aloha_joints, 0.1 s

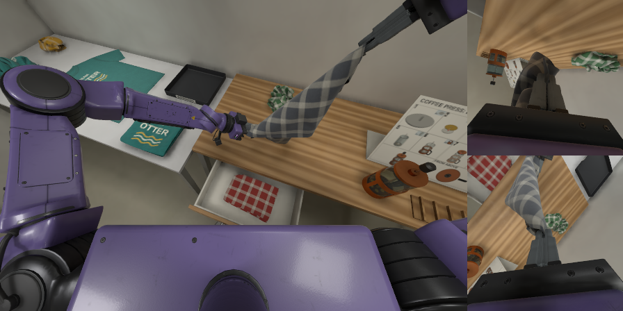R joints 153 63 67 101 85 113 -121, 459 -271 1354, 36 24 -90, 75 50 43, 3. L joints 110 22 48 103 -135 8 51, 498 -87 1017, 19 -83 -53, 97 23 0, 6. Torso joints 824. Base. Head 0 62. Camera 115 0 1522, 47 0 -88, 0 -100 0
[1.923, 0.382, 0.845, 1.804, -2.357, 0.142, 0.888, 0.07, 2.671, 1.103, 1.166, 1.768, 1.479, 1.966, -2.106, 0.03, 0.824, 0.000, 0.000, 0.000, 0.001, 1.083]

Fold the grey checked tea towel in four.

[2.118, 0.424, 0.717, 1.913, -2.328, 0.172, 0.940, 0.00, 2.676, 1.237, 1.145, 1.911, 1.433, 1.955, -2.085, 0.00, 0.824, 0.000, 0.000, 0.000, 0.001, 1.082]
